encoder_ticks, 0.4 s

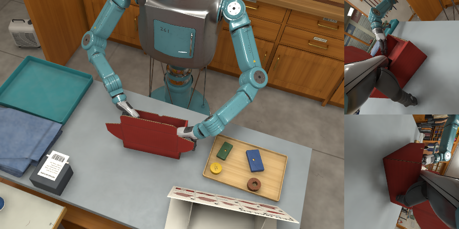R joints 44 28 -51 93 46 -37 -67, 590 -65 36, 77 4 -64, -5 100 -1, 5, tips 14 42 123, 22 61 126, 4 63 124. L joints 60 35 -56 71 93 -65 -76, 558 180 15, 17 -4 -98, 2 100 -3, 88, tips 16 3 124, 21 -98 126, 4 -102 125. Torso joints 282. Base. Camera 1305 332 1337, -55 -15 -82, -31 95 3
2547,2362,1465,3102,2570,1628,1290,5,14,42,123,22,61,126,4,63,124,2730,2451,1407,2855,3101,1310,1185,88,16,3,124,21,-98,126,4,-102,125,282,0,0,2048

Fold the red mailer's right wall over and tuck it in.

2551,2349,1445,3050,2595,1662,1251,0,16,50,121,20,54,123,4,64,124,2730,2438,1390,2836,3079,1310,1179,84,16,3,124,25,-91,128,4,-102,125,280,0,0,2048
